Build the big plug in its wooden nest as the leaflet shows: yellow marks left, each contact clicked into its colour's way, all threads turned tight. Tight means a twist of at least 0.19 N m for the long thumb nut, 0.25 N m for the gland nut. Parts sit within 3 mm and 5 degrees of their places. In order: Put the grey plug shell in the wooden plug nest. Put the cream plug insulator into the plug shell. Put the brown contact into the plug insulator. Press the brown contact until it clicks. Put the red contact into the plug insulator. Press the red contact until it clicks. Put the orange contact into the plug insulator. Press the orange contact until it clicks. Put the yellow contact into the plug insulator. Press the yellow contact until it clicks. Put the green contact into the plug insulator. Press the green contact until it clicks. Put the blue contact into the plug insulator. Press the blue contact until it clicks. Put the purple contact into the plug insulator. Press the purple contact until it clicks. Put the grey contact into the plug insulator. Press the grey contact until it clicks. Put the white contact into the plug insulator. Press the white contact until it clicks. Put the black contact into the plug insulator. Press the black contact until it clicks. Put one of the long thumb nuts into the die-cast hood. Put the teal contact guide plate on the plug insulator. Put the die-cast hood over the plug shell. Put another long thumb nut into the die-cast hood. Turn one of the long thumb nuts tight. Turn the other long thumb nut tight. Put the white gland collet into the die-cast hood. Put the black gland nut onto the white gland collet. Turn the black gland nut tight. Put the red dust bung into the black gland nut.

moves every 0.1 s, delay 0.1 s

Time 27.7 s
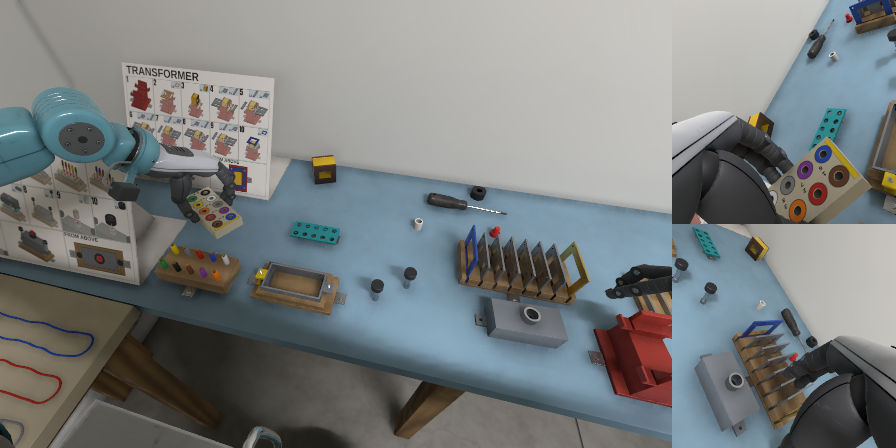C548 R604594288501600500474500597096t515488623i521606624m504606625e636536196 L446594344500600500430500429046t515486624i521424625m504424625e379545279 E515548

B492524511
B496513507
hold
hold
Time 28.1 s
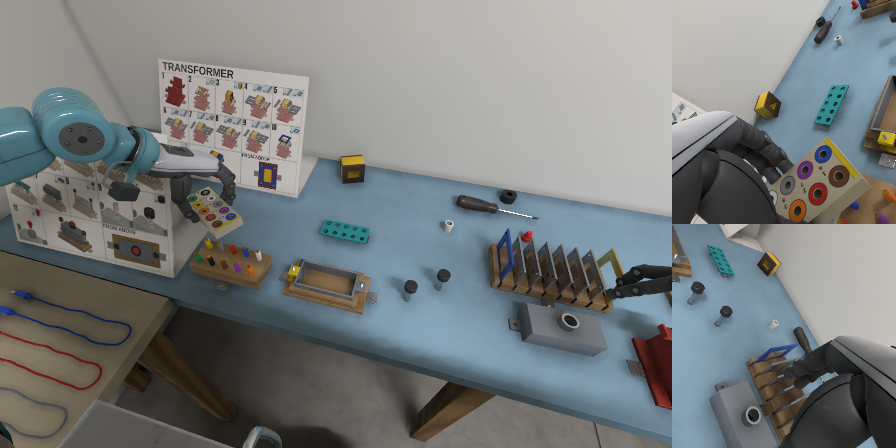C548 R604594287501600500474500597096t515488623i521606624m504606625e634536197 L446594344500600500430500429046t515486624i521424625m504424625e377545278 E515548

hold
hold
hold
hold
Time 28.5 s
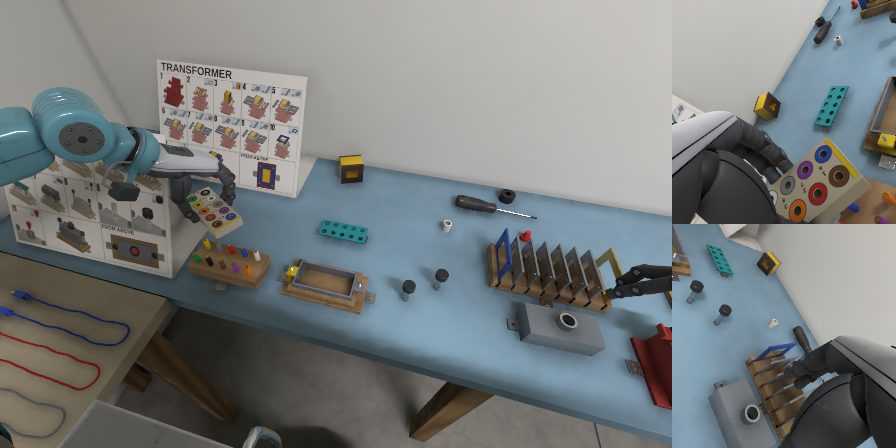C548 R604594288501600500474500597096t515488623i521606624m504606625e633536197 L446594344500600500430500429046t515486624i521424625m504424625e376545278 E515548

hold
L503500499500503500500
L506501498500508500500
L511503497500516500500
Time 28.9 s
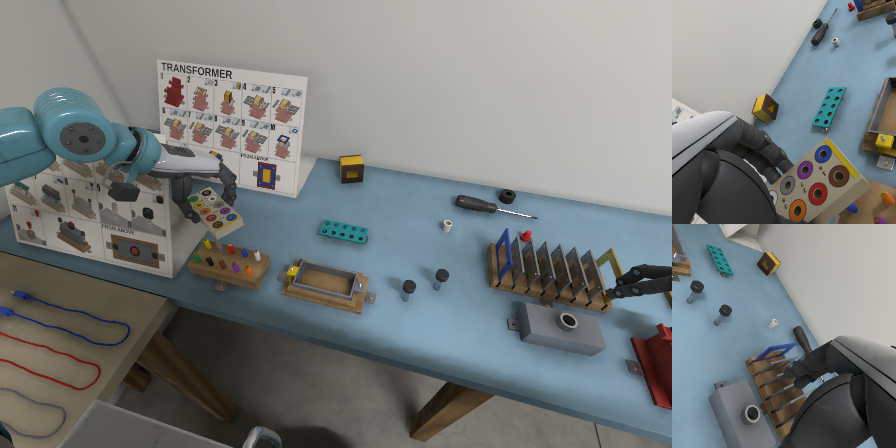C548 R604594288501600500474500597096t515488623i521606624m504606625e633536197 L447595344500600500426500433046t515486624i521424625m504424625e377546279 E515548

L516504496500522499500
L521505495500528499500
L523505494500531499500
L524506494500532499500
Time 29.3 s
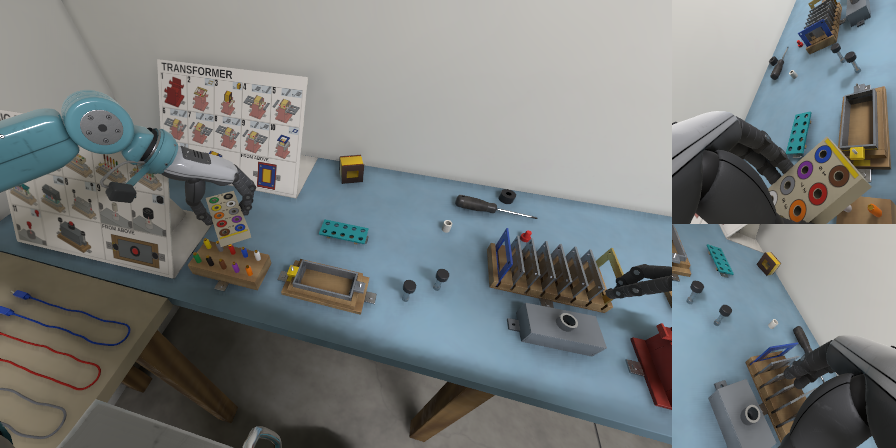C548 R604594288501600500474500597096t515488623i521606624m504606625e633536197 L455597342501600499406501466046t515486624i521424625m504424625e382551285 E515548

L524506493500533499500
L524506493501533499500t503479496i499514497
L524506494501533500500
L524506494500533500500
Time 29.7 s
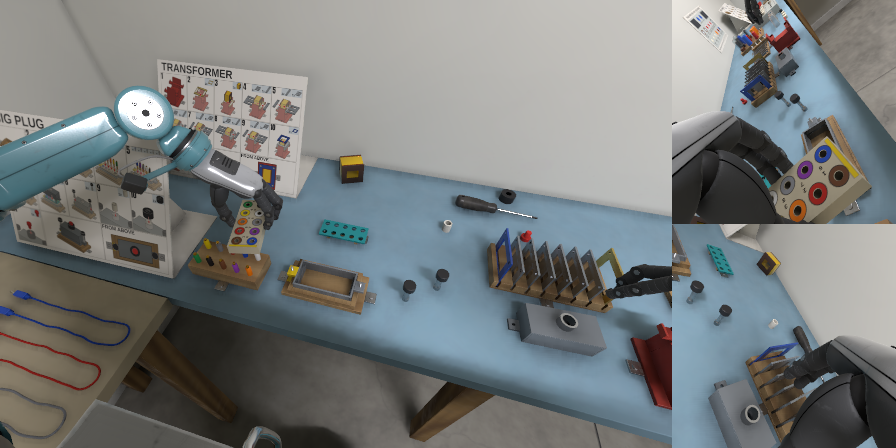C548 R604594288501600500474500597096t515488623i521606624m504606625e633536197 L465600339502600499401502514046t516486624i521424625m504424625e392559295 E515548

L524506494500533500500
L524506494500532499500e535506524
L524506493500532499500
L524505493500532500500
